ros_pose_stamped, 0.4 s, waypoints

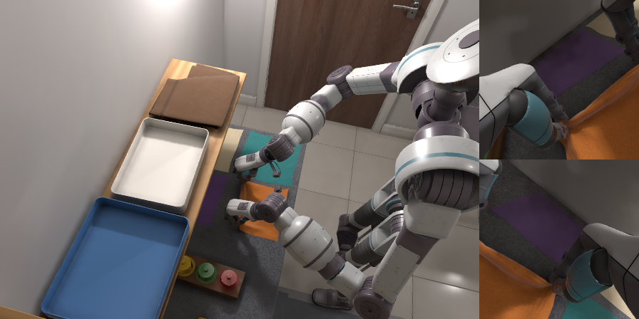R 567 -34 49, 6 1 -100, 99 12 6, 0, tips 20 50 153, 30 60 154, 6 59 154. L 548 157 48, 6 0 -100, -99 9 -6, 0, tips 21 -43 153, 30 -61 154, 6 -57 153. Base. Camera 420 898 1522, 10 -57 -82, -97 -23 4
right_pose: {position: {x: 0.5666, y: -0.0338, z: 0.0491}, orientation: {x: 0.662, y: 0.749, z: 0.021, w: 0.020}}
right_gripper: {position: 0.0000}
right_thumb: {thumb_x: 0.0196, thumb_y: 0.0499, thumb_z: 0.1529}
right_index: {index_x: 0.0303, index_y: 0.0605, index_z: 0.1543}
right_middle: {middle_x: 0.0056, middle_y: 0.0593, middle_z: 0.1536}
left_pose: {position: {x: 0.5479, y: 0.1568, z: 0.0484}, orientation: {x: -0.673, y: 0.739, z: -0.019, w: 0.021}}
left_gripper: {position: 0.0000}
left_thumb: {thumb_x: 0.0210, thumb_y: -0.0431, thumb_z: 0.1527}
left_index: {index_x: 0.0296, index_y: -0.0613, index_z: 0.1545}
left_middle: {middle_x: 0.0062, middle_y: -0.0575, middle_z: 0.1527}
base: {forward: 0.0000, left: 0.0000, turn_left: 0.000}

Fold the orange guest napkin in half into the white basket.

right_pose: {position: {x: 0.5633, y: -0.0336, z: 0.0435}, orientation: {x: 0.666, y: 0.746, z: 0.017, w: 0.018}}
right_gripper: {position: 0.0002}
right_thumb: {thumb_x: 0.0249, thumb_y: 0.0800, thumb_z: 0.1403}
right_index: {index_x: 0.0281, index_y: 0.0397, index_z: 0.1450}
right_middle: {middle_x: 0.0067, middle_y: 0.0501, middle_z: 0.1492}
left_pose: {position: {x: 0.5451, y: 0.1575, z: 0.0424}, orientation: {x: -0.677, y: 0.736, z: -0.017, w: 0.017}}
left_thumb: {thumb_x: 0.0244, thumb_y: -0.0724, thumb_z: 0.1414}
left_index: {index_x: 0.0284, index_y: -0.0399, index_z: 0.1444}
left_middle: {middle_x: 0.0066, middle_y: -0.0500, middle_z: 0.1486}
base: {forward: 0.0000, left: -0.0001, turn_left: 0.000}
